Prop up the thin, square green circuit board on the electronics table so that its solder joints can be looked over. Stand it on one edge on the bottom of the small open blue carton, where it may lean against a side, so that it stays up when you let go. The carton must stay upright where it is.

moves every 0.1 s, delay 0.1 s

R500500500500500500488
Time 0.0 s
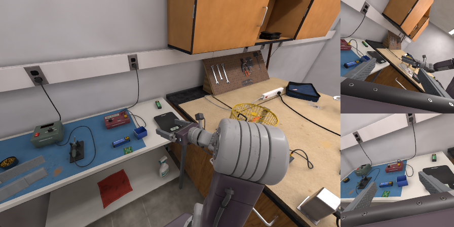C537 R497611373431529567571509570110e531546285 L410591308566507574571461441110e416553241

R497502500500498500500
R491506501499495499477 L501499500
R481512504499491497500
R471520506498486495488
R463525507498482495500 L500500500
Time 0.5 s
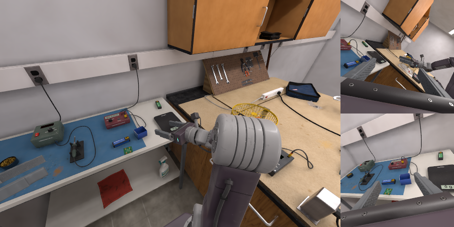C537 R489616375425533557562508578075e532548294 L410591308566507574571461441110e416553241

R460527507498479494489
R459527506499479494500
R460527506500479494500
R460527506500479494500
R461527506500479494500
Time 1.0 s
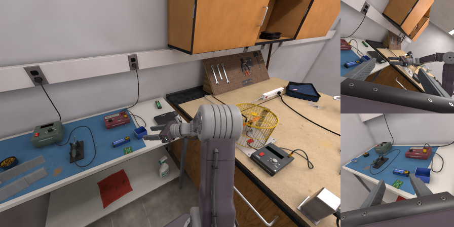C537 R468631378413543525529505596064e528557316 L410591308566507574571461441110e416553241

R461527506501479493500
R461527506501479493500
R461529506502479494500
R462531507502479495500
R464535506503481495500
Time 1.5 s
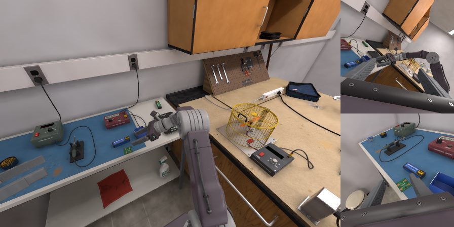C537 R447647382416553491491502600064e516578335 L410591308566507574571461441110e416553241

R468539504503484496500
R476536502502489497500
R486530500
R494520499501499500500
R498511498
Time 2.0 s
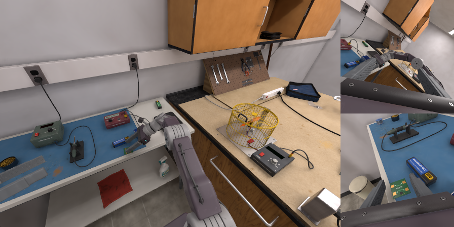C537 R436664383421557478474500596064e508599342 L410591308566507574570461441110e416553240

R499505499
hold
hold
L501499499
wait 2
R501500499
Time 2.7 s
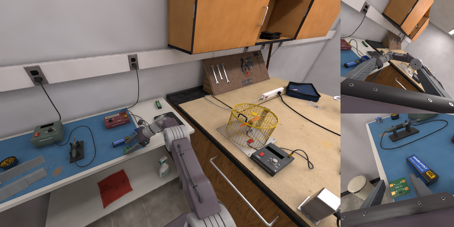C537 R435665383421557479474500597064e508599342 L410591308566507574570461441110e416553240

R502499499
hold
R501498499
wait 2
R501499499500500500496
R500500499
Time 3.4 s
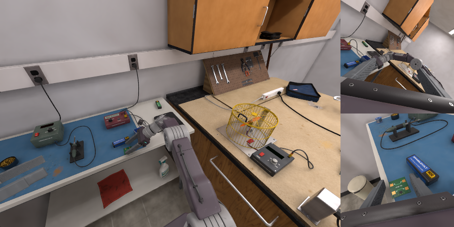C537 R436665383421557479474500597064e508599342 L410591308566507574570461441110e416553240

R500502499
R499504498500499500500
R499505498
R499505499
R500504500
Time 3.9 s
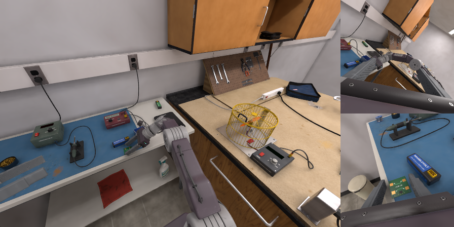C537 R435667382421557478473500596060e507601342 L410591308566507574570461441110e416553240

R501504499
R501505499
R501499499
hold
hold
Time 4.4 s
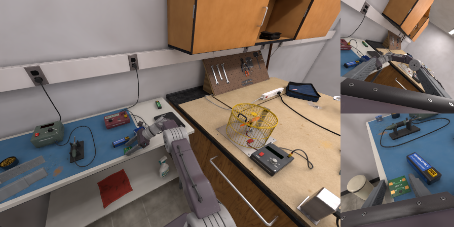C537 R435668383421557478473500596060e507602343 L410591308566507574570461441110e416553241

hold
hold
hold
R501499499500500500481
hold
hold
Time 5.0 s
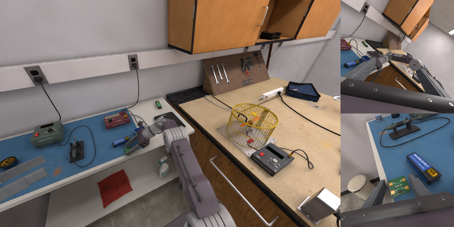C537 R435668382421557478473500596053e507602343 L410591308566507574570461441110e416553240

hold
hold
hold
R501496499501500500492 L502503505497499498486
R501491499 L503507512494499496471
R501483499500500500500 L504514522490498492500
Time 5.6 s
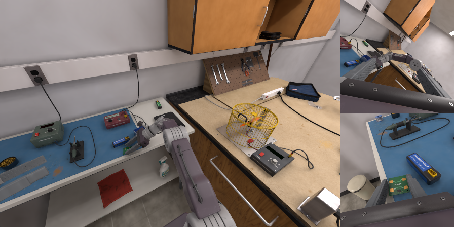C537 R435666382421558479473499596049e507600342 L410592310566508575570457443106e416553242

R500477500499501500500 L505520531485496488461
R499472500497503500500 L506523537482495486500
R499469499495505500500 L506524539482494486486
R499470499494508499500 L506525539482494486500
R499474500493509499500 L506525539481493485485
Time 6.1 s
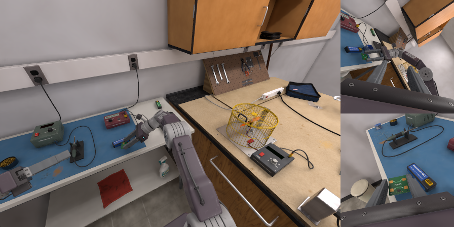C537 R434653382420557481481505598049e508590339 L413604329563515576559427465053e414557251

R498479500492509499500 L506525539481492485500
R498482500492510500500 L505525539482492485486
R498483500492510500500 L505525540482492485500
R498482499492510499500 L506525540482491485500
R498482499492510499500 L506525539483491485500
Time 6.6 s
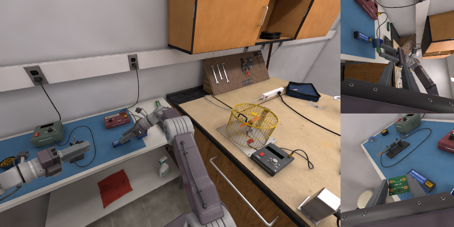C537 R433644383418556487497519598049e509584336 L415616348560522577539408496024e412562260

R498482499492510500500 L506525539483491485500
R498483500493509500500 L507526541483490485500
R498485500493508500500 L508525543484490485500
R498488499495506500500 L510522539487492488500
R499492499496504500500 L510517532491494492500
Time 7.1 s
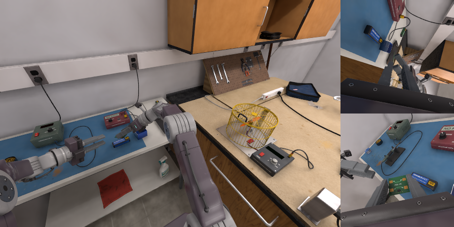C537 R432636383417555493513532594049e509577332 L419630370555529578511405528024e413571274

R500495499 L507510520495496496500
L504504509
L502501502
L500499499500499500500
L500499499
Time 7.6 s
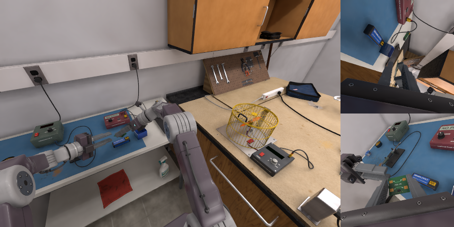C537 R432634383417555494515534593049e509575331 L422634378554532578505406535024e414577280

hold
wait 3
R500499498 L501498498
hold
hold
L500499498
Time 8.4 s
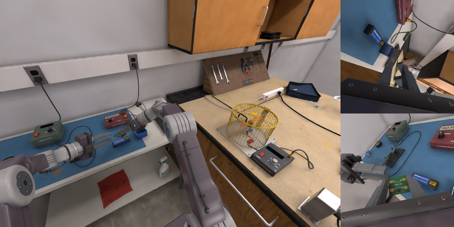C537 R431634383417555494515534593049e509575330 L422634377553532578505406535024e414576280

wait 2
L502500502501501499500
L504502507501503498494
L507505512500506497500
L509507515500508496493
L508506513500507496500
